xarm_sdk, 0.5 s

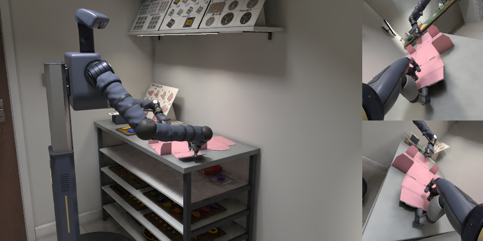R 511 -243 877, 5 30 -95, 14 94 30, 32, tips 16 14 107, 16 79 108, 6 44 74, -10 40 66, -21 39 59. L 523 199 880, 4 -30 -95, -9 95 -30, 32, tips 15 -15 107, 16 -79 107, 6 -44 74, -10 -40 66, -22 -39 59. Base. Camera -213 -1735 1457, 40 89 -23, 91 -41 0
right.set_servo_cartesian([511.2, -243.3, 877.5, 162.3, 0.3, 171.3])
right.set_gripper_position(282)
right.move_thumb(16.1, 14.2, 107.4)
right.move_index(16.1, 78.6, 107.7)
right.move_middle(6.2, 43.5, 74.1)
right.move_ring(-9.8, 40.1, 65.9)
right.move_little(-21.4, 39.5, 59.1)
left.set_servo_cartesian([523.0, 199.1, 879.7, -162.3, 0.4, -174.5])
left.set_gripper_position(280)
left.move_thumb(15.2, -14.5, 107.3)
left.move_index(16.1, -78.5, 107.3)
left.move_middle(6.2, -43.7, 74.5)
left.move_ring(-9.7, -40.1, 66.4)
left.move_little(-21.7, -39.1, 59.3)
base.move(0.0, 0.0, 0.0)

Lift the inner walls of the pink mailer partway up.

right.set_servo_cartesian([511.9, -215.6, 903.8, 152.3, 0.1, 171.3])
right.set_gripper_position(268)
right.move_thumb(15.6, 15.3, 106.7)
right.move_index(16.1, 78.7, 107.8)
right.move_middle(6.2, 43.5, 74.2)
right.move_ring(-9.9, 40.2, 65.7)
right.move_little(-21.2, 39.5, 59.1)
left.set_servo_cartesian([522.1, 172.7, 906.3, -152.3, 0.2, -174.5])
left.set_gripper_position(259)
left.move_thumb(16.2, -16.5, 106.3)
left.move_index(15.4, -78.0, 107.3)
left.move_middle(6.2, -43.7, 74.6)
left.move_ring(-9.7, -40.1, 66.6)
left.move_little(-21.5, -39.1, 59.4)
